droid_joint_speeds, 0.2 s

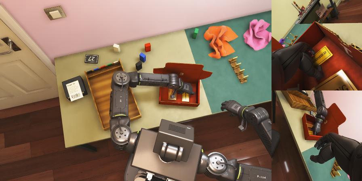R joints 80 91 -77 132 106 -57 -24, 371 -261 172, 0 0 -100, 50 87 0, 29, tips 12 19 104, 17 60 105, 4 60 105, -10 60 102, -23 62 92. L joints 74 25 -99 95 79 -39 -8, 466 -43 2, 0 0 -100, -20 98 0, 26, tips 13 -14 91, 13 -66 92, 5 -38 53, -8 -36 47, -18 -35 43. Torso joints 639. Base. Camera -28 59 1448, 28 13 -95, 29 -96 -5

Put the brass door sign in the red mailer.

[0.00, 0.00, 0.00, 0.00, 0.00, 0.00, 0.00, 0.65, 0.000, 0.000, 0.000, 0.000, 0.000, 0.000, 0.000, 0.000, 0.000, 0.000, 0.000, 0.000, 0.000, 0.000, 0.000, 0.00, 0.00, 0.00, 0.01, 0.00, -0.01, 0.00, 0.65, -0.005, 0.010, 0.001, -0.001, -0.011, 0.002, 0.000, 0.000, 0.000, 0.000, 0.000, 0.000, 0.000, 0.000, 0.000, 0.000, 0.000, 0.000, 0.00]
